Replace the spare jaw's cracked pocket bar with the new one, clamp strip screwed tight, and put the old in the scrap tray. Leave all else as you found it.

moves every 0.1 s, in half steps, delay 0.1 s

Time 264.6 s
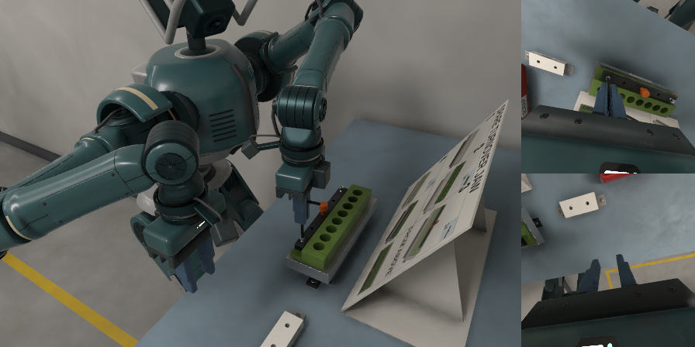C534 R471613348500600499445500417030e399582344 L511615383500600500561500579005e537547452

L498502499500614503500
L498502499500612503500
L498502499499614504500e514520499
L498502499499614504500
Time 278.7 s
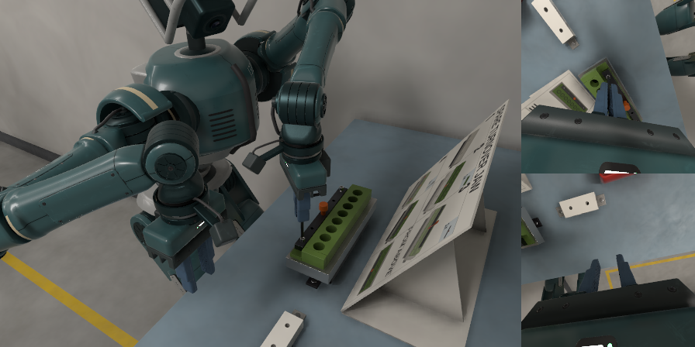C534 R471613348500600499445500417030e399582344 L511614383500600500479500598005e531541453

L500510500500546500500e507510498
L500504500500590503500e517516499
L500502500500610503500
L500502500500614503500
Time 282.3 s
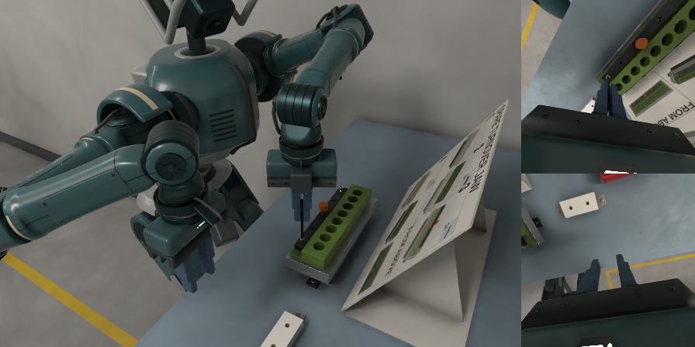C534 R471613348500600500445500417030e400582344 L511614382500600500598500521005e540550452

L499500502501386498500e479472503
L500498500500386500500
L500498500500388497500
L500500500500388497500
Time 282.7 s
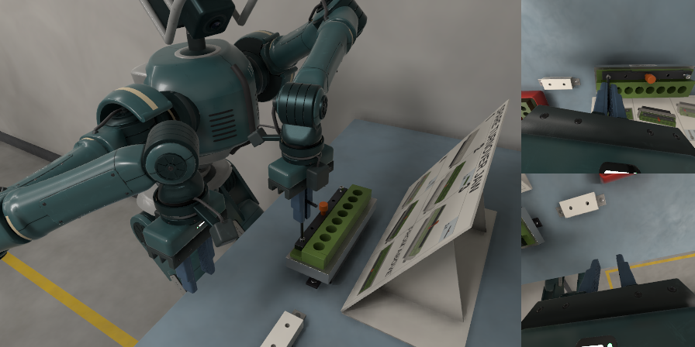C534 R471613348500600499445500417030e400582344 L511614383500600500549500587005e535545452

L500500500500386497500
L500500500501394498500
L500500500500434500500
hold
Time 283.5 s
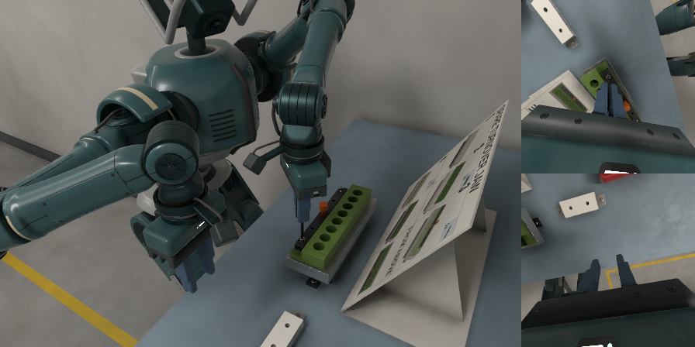C534 R471613348500600499445500417030e399582344 L511614383500600500479500598005e531541453

L500510500500546500500
L500504500500590500500
L500502500500610503500e523522498
L500502500500612503500
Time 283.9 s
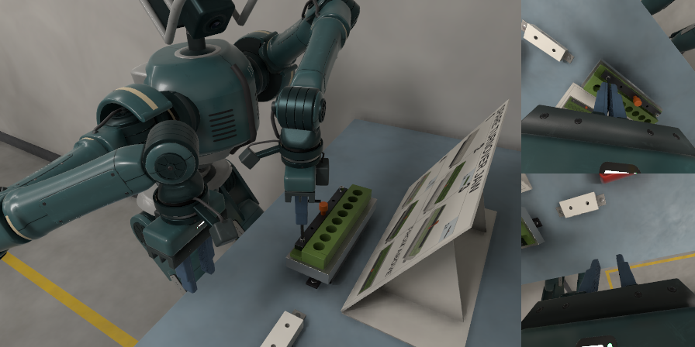C534 R471613348500600499445500417030e399582344 L511615383500600500534500594005e534544452

L500502500500612503500
L500502500500614503500
L500502500500614503500
L500502500500612503500
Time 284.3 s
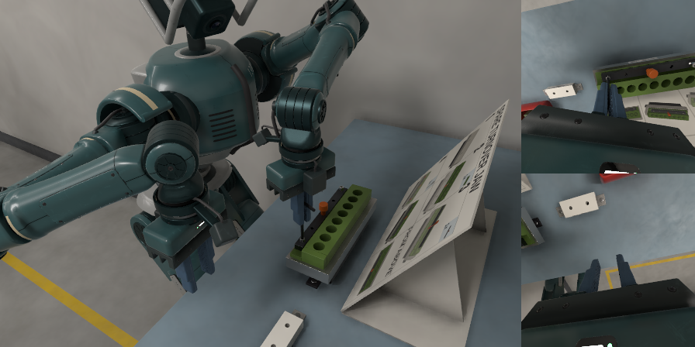C534 R471613348500600499445500417030e399582344 L511615383501600500596499527005e539550451

L498502499500614503500
L498502499500614503500
L498502499499612504500e511518499
L498502499499612504500
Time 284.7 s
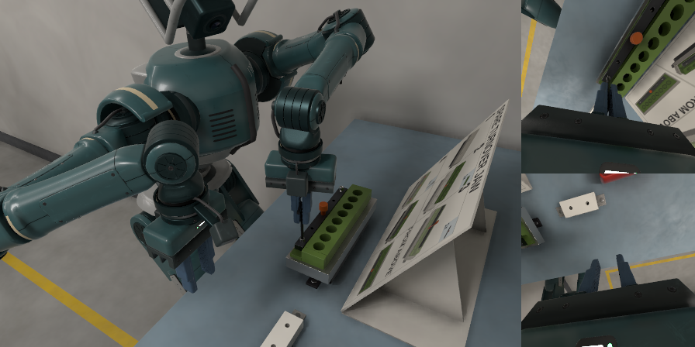C534 R471613348500600499445499417030e400582344 L511615383501600500589500455005e542554451

L498502499500614503500
L498502499500614503500
L498502499500612503500
L498502499500612503500
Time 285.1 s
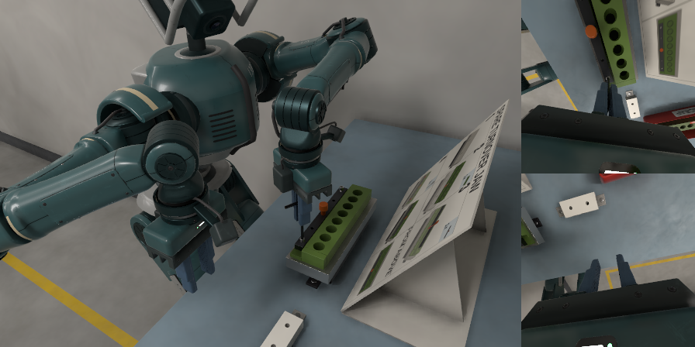C534 R471613348500600499445500417030e400582344 L511616383501600500525500403005e544559450

L498502499502612504500
L498502499502612504500
L498502499500614503500
L497500500500606503500
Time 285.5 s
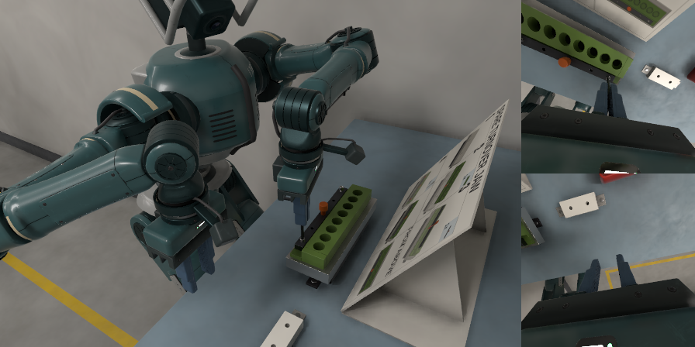C534 R471613348500600499445500417030e400582344 L511616383501600500444501417005e545563450

L498494499500564503500
L498486499500516503500e499490502
L497486500499458502500
L499496502498410499500
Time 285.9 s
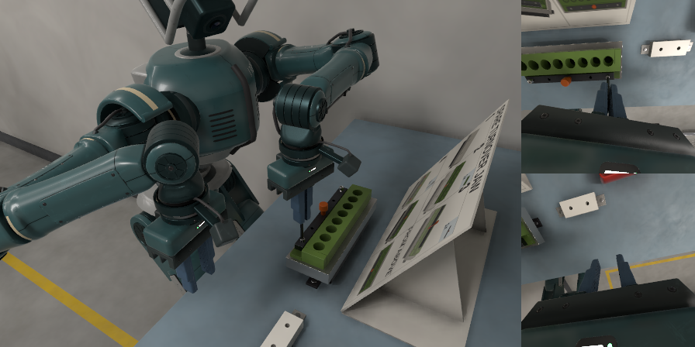C534 R471613348500600499445500417030e399582344 L511614383500600500439500421005e545562450

L502502501500390497500
L501500498501388498500
L500500500500386500500
L500500500498386499500
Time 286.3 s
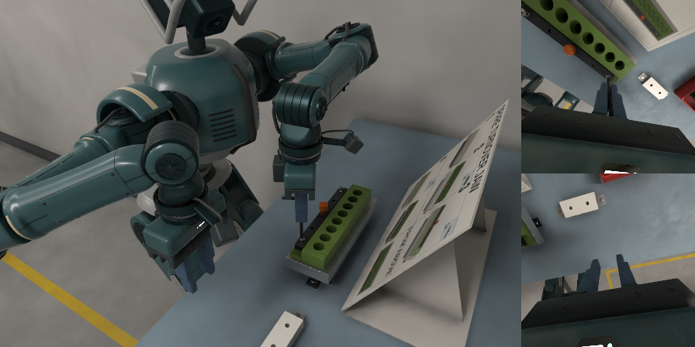C534 R471613348500600500445500417030e399582344 L511614383500600500509500400005e544560450

L502498501500388497500e490474505
L500500500500388497500
L500500500500386497500
L500500500500386500500
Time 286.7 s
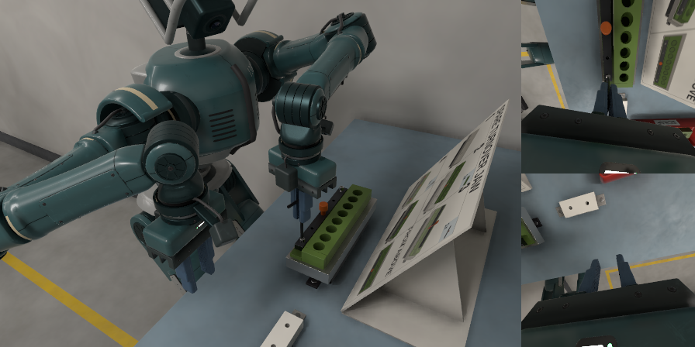C534 R471613348500600500445500417030e399582344 L511614383500600500586500450005e542555451

L500500500498386499500
L500500500500388497500
L500500500500388497500
L500498500501386498500e480472504
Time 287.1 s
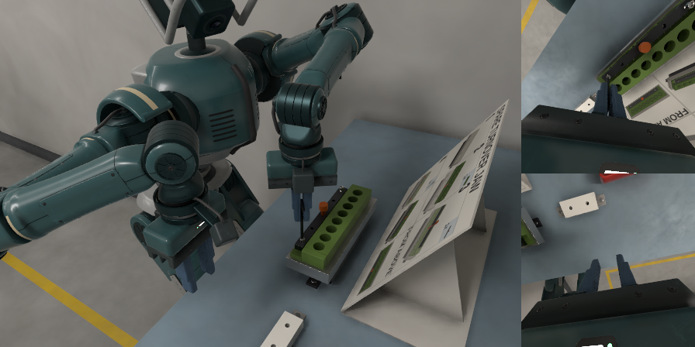C534 R471613348500600499445500417030e400582344 L511614383500600500595500531005e540550452

L500498500500388500500
L500500500500388497500
L502500501500386497500
L500500500500386497500
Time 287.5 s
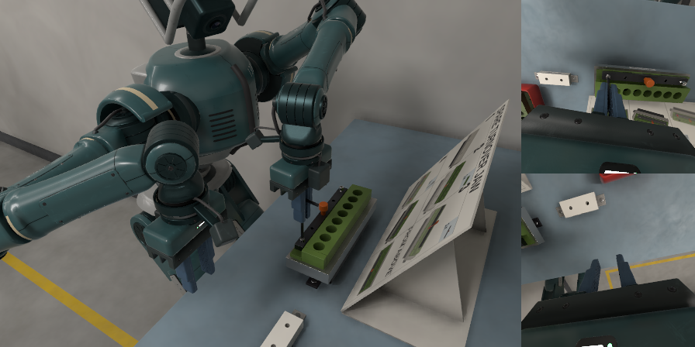C534 R471613348500600500445500417030e400582344 L511614383500600500539500592005e535545452

L500500500500386497500
L500500500501394498500
L500498500500434500500
hold
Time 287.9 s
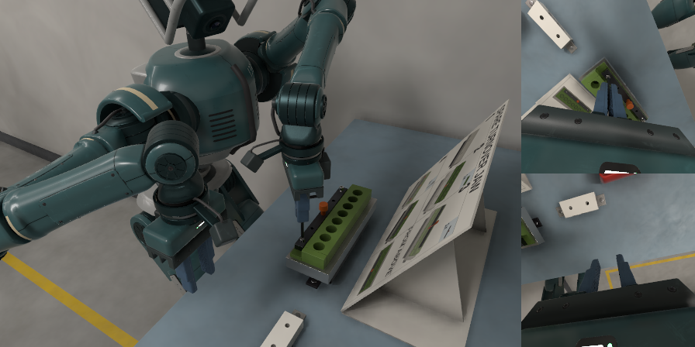C534 R471613348500600499445500417030e400582344 L511614383500600500479500598005e531541453

hold
hold
L500510500
L500516500500508500500
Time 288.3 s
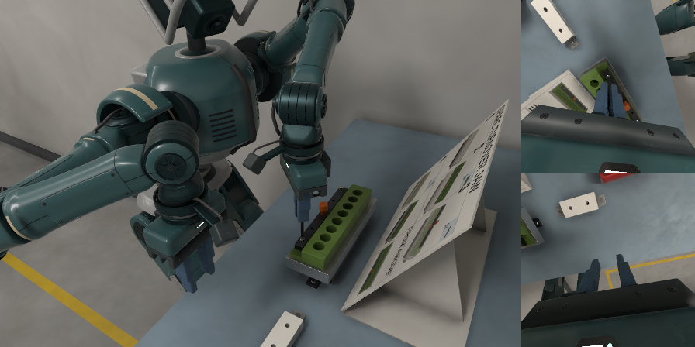C534 R471613348500600499445500417030e400582344 L511614383500600500479500598005e531541452

L500512500500548500500
L500504500499592502500
L500502500500612503500e523520498
L500502500500616503500
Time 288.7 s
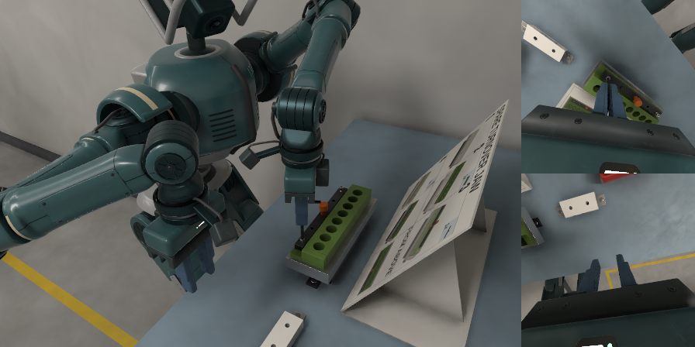C534 R471613348500600499445500417030e399582344 L511616383500600500535500594005e534544452

L500502500500618503500
L500502500500616503500
L498502499500616503500
L498502499500612503500
